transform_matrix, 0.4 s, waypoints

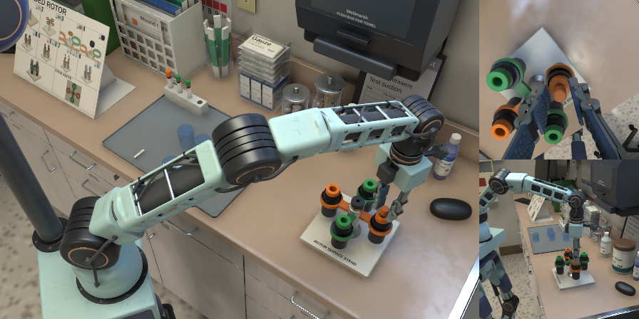R 647 -61 169, -1 0 -100, 18 -98 -1, 30. Base. Camera 145 -570 1077, 20 63 -75, 94 -33 -3
matrix: 0.984 0.180 -0.011 0.647 0.180 -0.984 0.005 -0.061 -0.010 -0.006 -1.000 0.169; gripper: 0.030
base: 0.000 0.000 0.000

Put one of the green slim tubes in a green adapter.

matrix: 0.985 0.171 -0.004 0.646 0.171 -0.985 -0.005 -0.059 -0.005 0.004 -1.000 0.186
